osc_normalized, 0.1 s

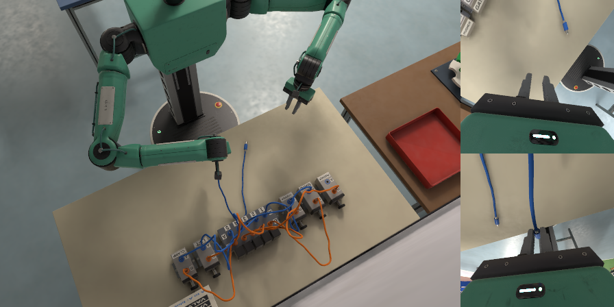R 504 -90 129, -36 9 -93, -20 -98 -1, 13. L 494 270 171, 12 -27 -95, -91 -41 0, 24. Base. Camera 1056 -305 1389, -37 20 -91, 47 88 -1

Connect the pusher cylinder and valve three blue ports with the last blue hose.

[0.026, -0.134, 0.059, -0.012, -0.095, 0.165, 1.00, 0.016, -0.156, -0.036, 0.104, 0.060, 0.080, 0.56, 0.000, 0.000, 0.000]
